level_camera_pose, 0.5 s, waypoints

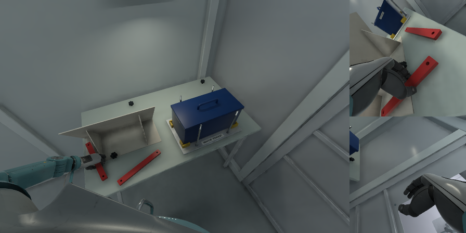R 547 408 172, 43 84 32, 29 -46 84, 30, tips 15 24 124, 21 69 125, 4 69 125. L -403 773 315, -13 98 15, -77 -1 -63, 22, tips 15 -28 124, 21 -64 126, 5 -65 125. Base. Head 18 50. Camera 1512, 0 77 64, 100 0 0
R637602293543584532529454584030t500500500i500500500m500500500 L399693329487598515423499437022t500500500i500500500m500500500 B500500500 E500500

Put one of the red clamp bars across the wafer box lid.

Ri501499500m500499500 L401692326487598515423499437007t503470488i499522492m500511496
